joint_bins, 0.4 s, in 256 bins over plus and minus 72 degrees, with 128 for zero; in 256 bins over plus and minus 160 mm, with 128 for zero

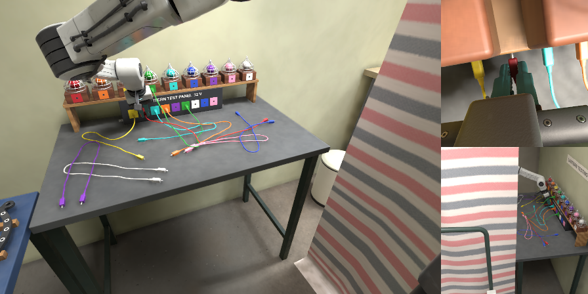R joints -59 67 103 69 -72 -46 -17, 911 135 876, 39 -11 -91, 0 -99 12, 11. Torso joints 554. Base. Camera -33 187 1309, 76 -33 -56, -39 -92 1

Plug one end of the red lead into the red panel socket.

132 127 126 122 126 128 132 0 128 128 128 128
